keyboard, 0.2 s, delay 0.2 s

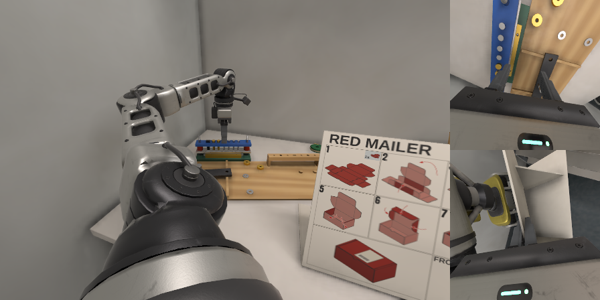R 225 231 -140, -54 81 20, 83 50 25, 3. L -4 269 600, -1 100 1, 4 1 -100, 59. Base. Head 74 29. Camera 405, 0 48 88, 100 0 0

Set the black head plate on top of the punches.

R> x3 L> a30 f12 s29 q1
